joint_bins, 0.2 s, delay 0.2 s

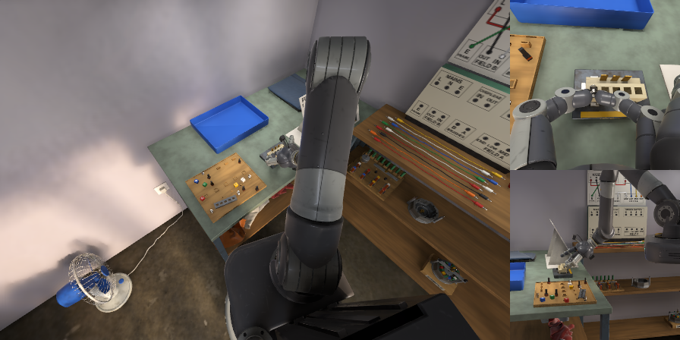R joints 25 41 -9 132 110 58 -96, 580 -151 59, 73 20 -65, 30 -95 5, 3, tips 0 -16 158, 30 119 162, 0 10 160, -30 119 161. Torso joints 770. Camera 20 134 830, 54 -18 -82, -31 -95 0

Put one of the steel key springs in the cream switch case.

119 118 129 119 105 85 181 0 128 129 127 128 124 130 128 128 128 128 124 130 128
